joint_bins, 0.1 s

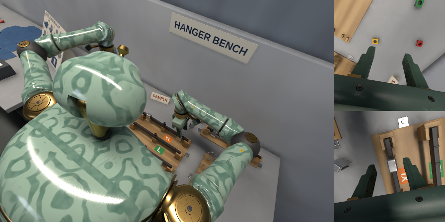R joints 96 22 -92 106 -141 127 129, 447 -100 97, 0 -25 -97, -100 0 0, 48. L joints 113 72 -90 104 140 -125 11, 463 398 212, 0 0 -100, 91 40 0, 50. Torso joints 266. Base. Camera 1 -184 751, 59 26 -76, 54 -83 14

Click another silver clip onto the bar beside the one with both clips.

131 128 131 113 133 122 113 112 128 128 128 128 128 128 128 116 128 128 128 128
